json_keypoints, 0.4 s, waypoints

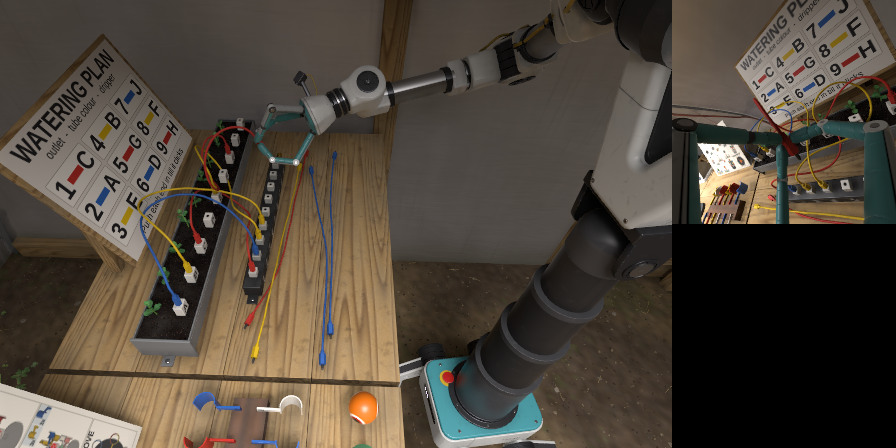R 585 -368 248, 92 26 -28, -19 -33 -92, 9, tips 0 -9 165, 12 9 167, -9 2 165. Base. Camera 473 331 786, -8 -65 -76, -99 11 1
{"arm": {"points": [474.1, -399.0, 281.6, 587.8, -363.2, 261.4, 582.4, -372.8, 234.8], "thumb": [0.0, -8.8, 164.7], "index": [11.7, 8.8, 167.3], "middle": [-8.7, 2.5, 164.7]}, "base": [0.0, 0.0, 0.000]}

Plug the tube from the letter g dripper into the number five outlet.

{"arm": {"points": [469.4, -406.1, 150.3, 584.9, -374.5, 137.4, 583.0, -381.3, 118.7], "thumb": [0.0, -5.0, 162.9], "index": [2.0, 1.2, 161.3], "middle": [-2.6, 1.5, 162.0]}, "base": [0.0, 0.4, 0.000]}
